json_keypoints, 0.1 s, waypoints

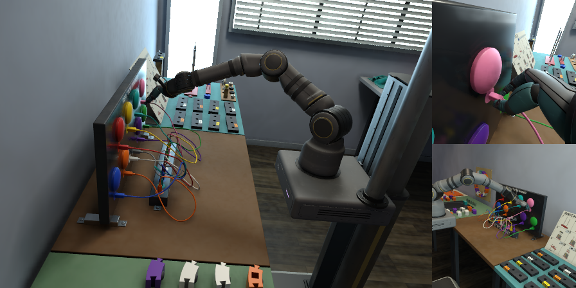R 674 -297 218, 68 5 -73, 8 -100 1, 2, tips 14 31 104, 13 54 106, 6 38 53. Base. Camera 488 941 734, -7 -88 -48, -99 2 12
{"arm": {"points": [592.7, -302.6, 306.1, 673.4, -286.0, 218.1, 675.1, -308.3, 218.3], "thumb": [13.5, 30.7, 104.1], "index": [12.7, 53.8, 105.7], "middle": [5.6, 37.7, 52.8]}, "base": [0.0, 0.0, 0.000]}

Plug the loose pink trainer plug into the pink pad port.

{"arm": {"points": [565.5, -301.8, 336.9, 646.9, -284.3, 249.5, 648.6, -309.3, 249.7], "thumb": [13.5, 27.2, 104.1], "index": [12.8, 53.1, 105.0], "middle": [5.5, 37.7, 53.2]}, "base": [-0.2, -0.4, 0.000]}
